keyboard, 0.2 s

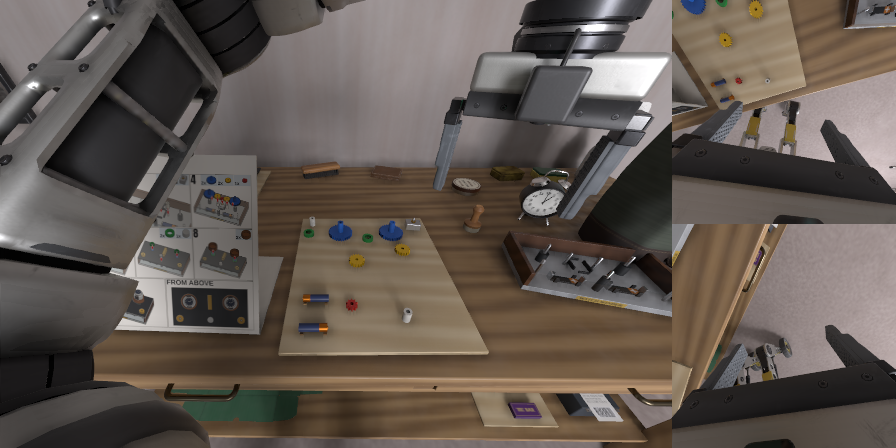R 553 244 33, 0 100 0, 71 0 -71, 110. L 176 122 230, 0 100 0, 87 0 -50, 110. Base. Head 30 36. Camera 1180, 0 59 81, 100 0 0

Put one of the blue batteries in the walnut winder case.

B 0 0 7.2
